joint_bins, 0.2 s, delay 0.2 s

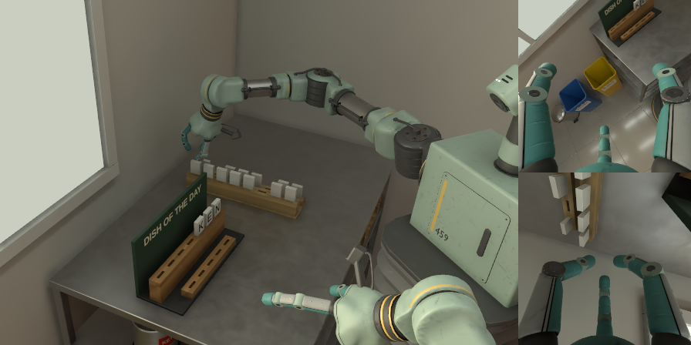R joints 73 91 -74 80 99 -93 -4, 366 -749 193, 13 -35 -93, 92 39 -1, 32, tips 0 -24 147, 20 12 147, -21 12 147. L joints 73 41 -44 118 -118 91 -108, 490 69 363, 30 -70 -64, -90 -44 5, 142, tips 0 82 147, 71 -41 147, -71 -41 147. Torso joints 451. Base. Camera 840 519 991, -40 -74 -54, -89 44 6

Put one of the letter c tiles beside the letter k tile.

122 127 120 103 142 155 72 57 128 128 128 128 128 128 128 128 128 128 128 128 128 128 128 128 255 128 128 128 128 128 128 128 128 128 128 128 128 128
